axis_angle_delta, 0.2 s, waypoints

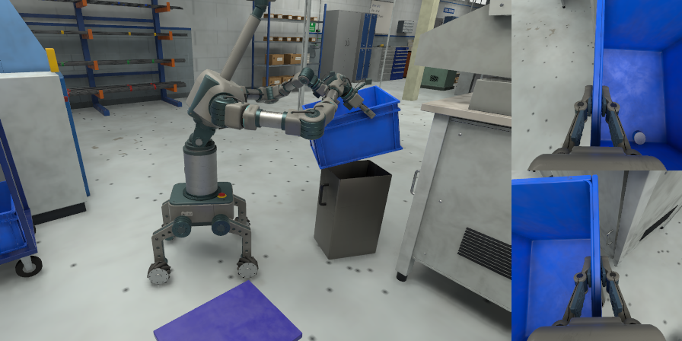R 781 -141 830, 80 -3 -61, -10 -99 -8, 12. L 729 155 829, 80 -3 -60, -10 -99 -8, 12. Base. Camera 103 -1431 1135, 11 91 -40, 99 -12 2

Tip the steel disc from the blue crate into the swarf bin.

right position: -0.2 0.1 0.3; rotation: -0.71 -0.39 0.59 0.5; gripper: 0.1
left position: -0.1 0.0 0.3; rotation: -1.00 -0.08 -0.02 0.6; gripper: 0.1
base: 6.0 -0.7 4.0
